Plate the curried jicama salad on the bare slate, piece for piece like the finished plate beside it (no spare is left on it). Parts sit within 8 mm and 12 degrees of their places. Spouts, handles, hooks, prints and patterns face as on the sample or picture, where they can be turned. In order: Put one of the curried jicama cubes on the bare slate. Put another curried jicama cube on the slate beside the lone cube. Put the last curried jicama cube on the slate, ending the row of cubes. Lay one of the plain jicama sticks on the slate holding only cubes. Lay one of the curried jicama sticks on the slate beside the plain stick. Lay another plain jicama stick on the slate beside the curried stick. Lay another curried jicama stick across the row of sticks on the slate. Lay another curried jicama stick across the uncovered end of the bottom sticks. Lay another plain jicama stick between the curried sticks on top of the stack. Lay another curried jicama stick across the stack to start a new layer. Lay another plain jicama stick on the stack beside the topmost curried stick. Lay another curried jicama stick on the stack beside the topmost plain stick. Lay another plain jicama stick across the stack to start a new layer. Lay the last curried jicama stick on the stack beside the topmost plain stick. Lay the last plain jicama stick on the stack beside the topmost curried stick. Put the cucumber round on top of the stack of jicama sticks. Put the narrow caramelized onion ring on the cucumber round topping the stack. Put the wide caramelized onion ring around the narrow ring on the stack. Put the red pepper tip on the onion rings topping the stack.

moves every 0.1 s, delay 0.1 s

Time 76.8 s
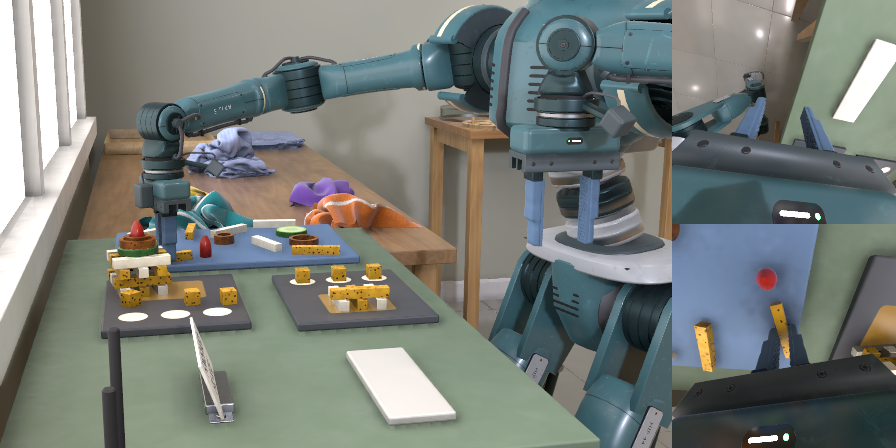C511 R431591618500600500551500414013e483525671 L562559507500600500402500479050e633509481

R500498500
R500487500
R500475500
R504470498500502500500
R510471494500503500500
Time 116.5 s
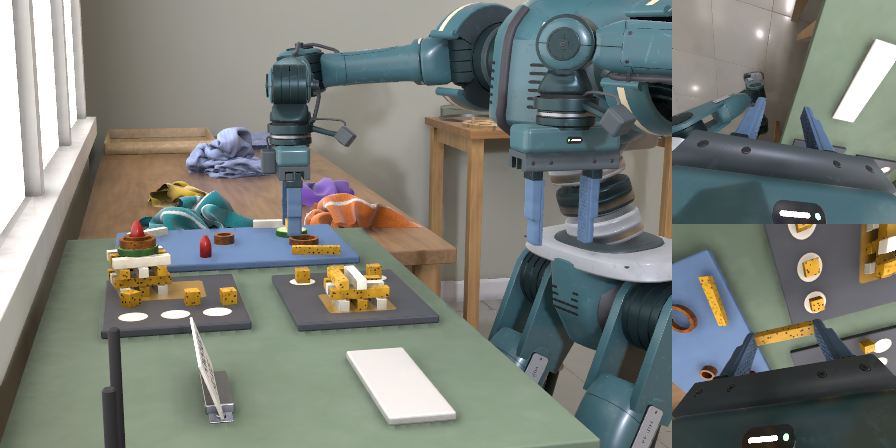C511 R485576599500600500515500401077e482519671 L562559507500600500402500479050e633509481

R531497459500499500500
R531497459500498500500
R530498460
R530500460499498500500
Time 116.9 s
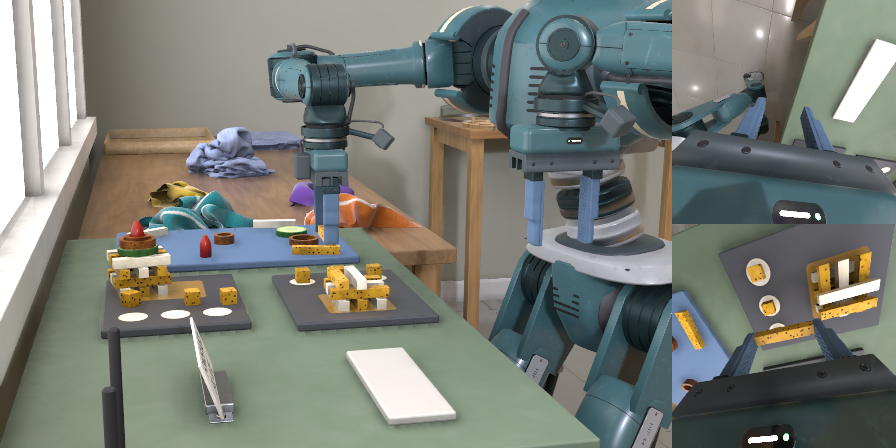C511 R498575581500600501518501402077e481520651 L562559507500600500402500479050e633509481

R528503463
R525507468
R517509478500499499500
R510510487
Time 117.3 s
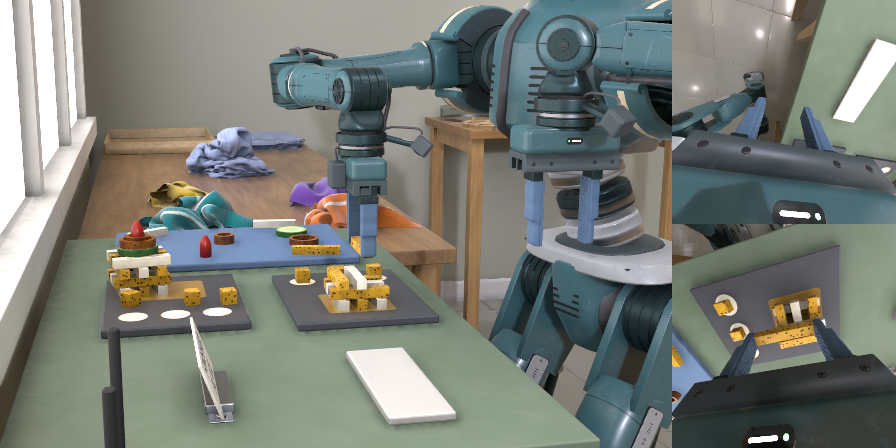C511 R510577566500600500519500402077e484522636 L562559507500600500402500479050e633509481

R504508494500499500500
R501505498
hold
R500500500499500500500
